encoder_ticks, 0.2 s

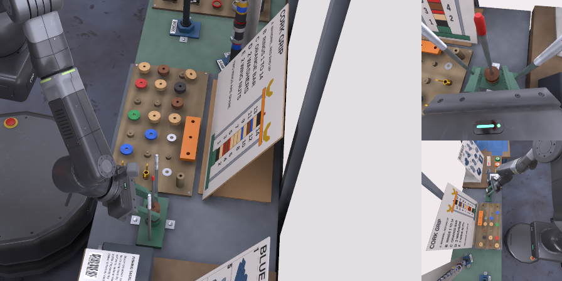R joints 47 62 70 62 48 68, 561 -375 67, 67 24 -71, 34 -94 0, 42. Torso joints 485. Base. Camera 753 -1185 1402, -6 61 -79, 98 18 7
2588,2749,2845,2756,2589,2826,42,485,0,0,2048

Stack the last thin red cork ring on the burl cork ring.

2608,2739,2864,2757,2598,2805,42,485,0,0,2048
